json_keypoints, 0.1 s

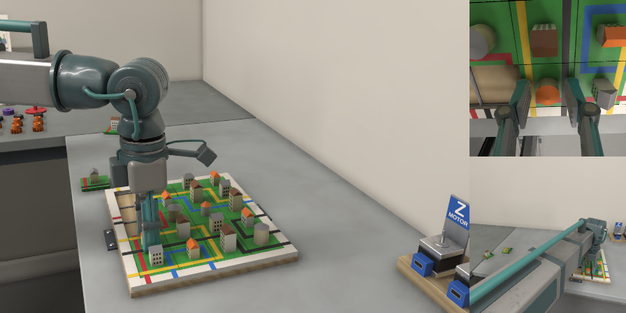R 614 -259 35, 0 0 -100, 1 -100 0, 36. Base. Camera 522 -851 404, 34 86 -38, 93 -35 2
{"arm": {"points": [614.1, -259.0, 154.8, 613.8, -231.0, 34.8, 614.3, -287.0, 34.8]}, "base": [0.0, 0.0, 0.000]}

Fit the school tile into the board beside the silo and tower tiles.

{"arm": {"points": [614.1, -258.8, 168.8, 613.8, -231.0, 48.7, 614.3, -287.0, 48.8]}, "base": [-0.1, 0.0, 0.000]}
